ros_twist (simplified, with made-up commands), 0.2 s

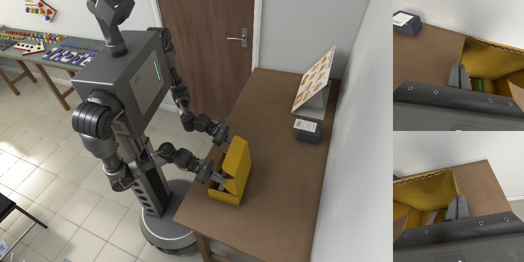R 434 -111 960, 86 -5 -50, -6 -100 0, 2. L 453 110 958, 86 -9 -51, -11 -99 0, 2. Base. Camera 622 -677 1944, -30 62 -73, 94 30 -13

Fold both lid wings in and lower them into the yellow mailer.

right_twist: {linear: {x: -0.081, y: 0.005, z: -0.091}, angular: {x: -0.03, y: -0.53, z: -0.03}}
right_gripper: {position: 0.000}
left_twist: {linear: {x: -0.080, y: 0.006, z: -0.085}, angular: {x: -0.08, y: -0.51, z: 0.05}}
left_gripper: {position: 0.000}
cmd_vel: {linear: {x: 0.000, y: 0.000}, angular: {z: 0.00}}
